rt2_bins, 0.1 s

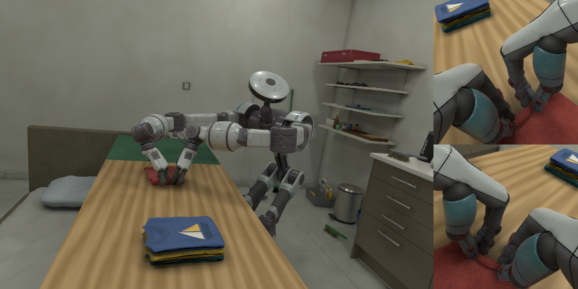R 845 -102 27, -32 -14 -94, 19 96 -20, 2, tips 21 45 154, 29 66 156, 7 68 155. L 788 -77 26, 9 -35 -93, -65 -73 21, 0, tips 22 -45 154, 30 -64 155, 5 -64 154. Base. Camera 1723 971 551, -74 -64 -22, -67 74 11

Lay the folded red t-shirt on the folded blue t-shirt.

0 128 128 130 124 129 128 255 128 128 128 128 128 128 128 128 128 128 128 130 126 129 128 255 128 128 128 128 128 128 128 128 128 128 128 128
